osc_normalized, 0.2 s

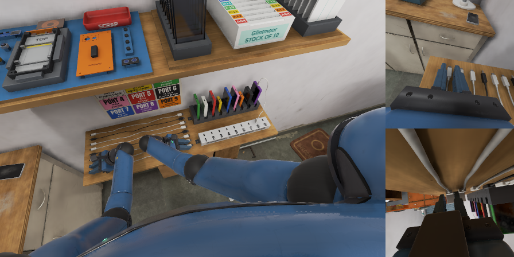R 479 -99 24, 0 -83 -56, 100 1 -1, 23. L 478 382 23, 0 87 -50, 100 0 0, 19. Base. Camera 95 -19 839, 50 -14 -86, -27 -96 0

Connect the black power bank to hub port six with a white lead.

[0.001, 0.000, -0.025, 0.000, 0.000, 0.000, 0.51, 0.002, -0.002, -0.033, 0.000, 0.000, 0.000, 0.60, 0.000, 0.000, 0.000]
